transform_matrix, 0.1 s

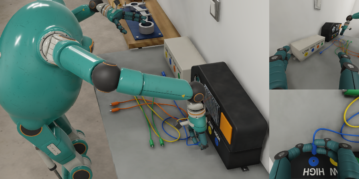R 487 -547 38, 12 1 -99, -5 100 0, 4, tips 0 -12 129, 12 8 129, -12 11 130. L 412 194 177, 64 -74 -22, -76 -65 -2, 126, tips 0 75 145, 12 -74 147, -12 -74 147. Base. Camera 42 -1700 1097, 15 82 -55, 98 -21 -4
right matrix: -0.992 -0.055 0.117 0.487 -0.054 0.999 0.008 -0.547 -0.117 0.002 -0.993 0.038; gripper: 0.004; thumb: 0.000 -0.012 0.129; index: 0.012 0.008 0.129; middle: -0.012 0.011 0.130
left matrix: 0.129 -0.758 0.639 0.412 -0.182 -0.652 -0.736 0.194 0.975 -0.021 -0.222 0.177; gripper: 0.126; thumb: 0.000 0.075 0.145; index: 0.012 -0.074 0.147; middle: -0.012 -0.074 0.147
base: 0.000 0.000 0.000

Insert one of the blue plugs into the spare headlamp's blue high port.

right matrix: -0.991 -0.057 0.121 0.491 -0.058 0.998 -0.002 -0.551 -0.121 -0.009 -0.993 0.033; gripper: 0.000; thumb: 0.000 0.011 0.110; index: 0.012 -0.010 0.117; middle: -0.012 -0.010 0.116
left matrix: 0.129 -0.758 0.640 0.412 -0.181 -0.652 -0.736 0.195 0.975 -0.020 -0.221 0.177
